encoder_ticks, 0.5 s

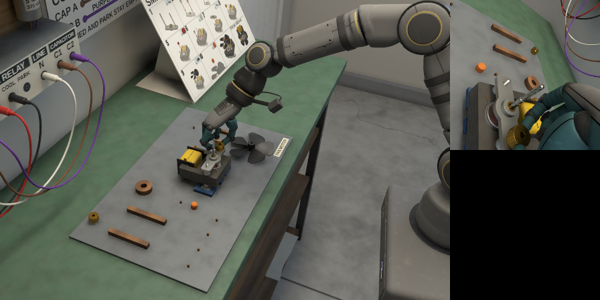R joints 42 34 31 93 23 39 -73, 551 -56 933, 0 0 -100, 77 64 0, 7, tips 12 25 91, 16 51 92, 5 37 59. Torso joints 531. Base. Camera 339 749 1608, 18 -75 -63, -96 -26 3
2523,2430,2401,3104,2309,2493,1213,7,12,25,91,16,51,92,5,37,59,531,0,0,2048

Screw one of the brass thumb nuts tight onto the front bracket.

2523,2429,2402,3106,2309,2491,1213,12,13,22,91,16,56,92,5,37,60,531,0,0,2048
